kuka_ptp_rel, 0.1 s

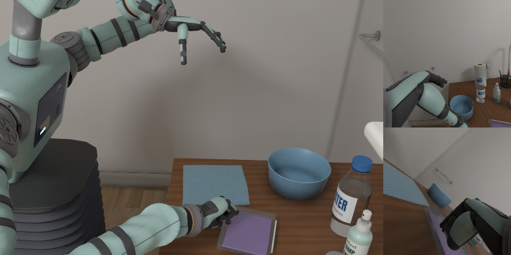R joints 42 70 -38 114 -158 24 -143, 590 -192 29, 45 31 -84, 69 47 54, 0, tips 17 37 68, 15 39 104, 5 37 63. L joints 113 54 -50 123 96 -118 159, 525 18 350, 41 -51 -76, -90 -37 -23, 81, tips 13 10 103, 18 -89 104, 3 -89 105. Torso joints 121. Camera 537 -816 628, -4 87 -50, 100 5 0

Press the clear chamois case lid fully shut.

R: PTP_REL {A1 0.98, A2 1.75, A3 0.43, A4 1.62, A5 1.18, A6 1.16, A7 0.35}
L: PTP_REL {A1 0.08, A2 0.02, A3 -0.04, A4 0.11, A5 0.09, A6 -0.08, A7 0.15}
